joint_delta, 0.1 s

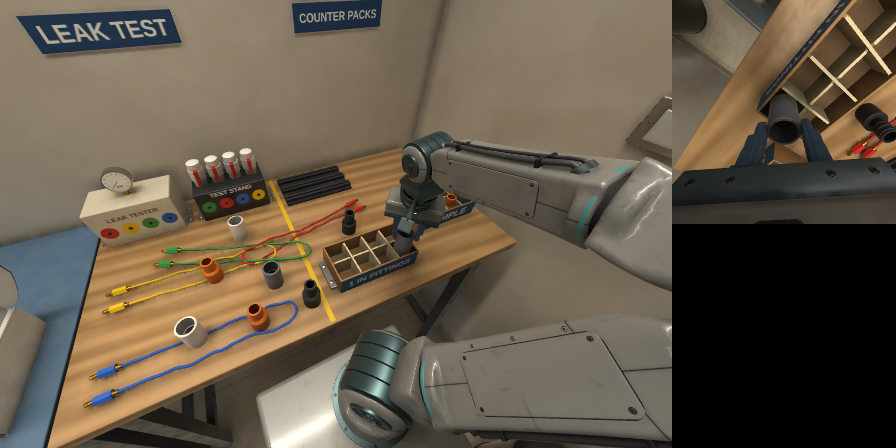R joints -38 -36 -56 133 -38 65 47, 285 -209 106, 11 -13 -99, 72 69 0, 40. Torso joints 385. Base. Head -26 46. Camera -4 115 548, 63 -30 -72, -43 -90 0

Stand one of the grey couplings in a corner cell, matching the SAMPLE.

R486508465530479456513490 B500500500 E500500
